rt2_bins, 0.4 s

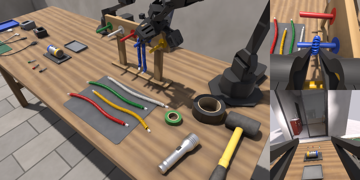R 255 -480 330, 98 16 -8, 15 -99 -6, 66. L 325 187 231, 0 -54 -84, -99 -10 7, 13. Camera 776 701 580, -46 -60 -66, -76 64 -6

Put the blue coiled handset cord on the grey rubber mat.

0 128 128 128 128 128 128 0 162 135 138 127 127 134 223
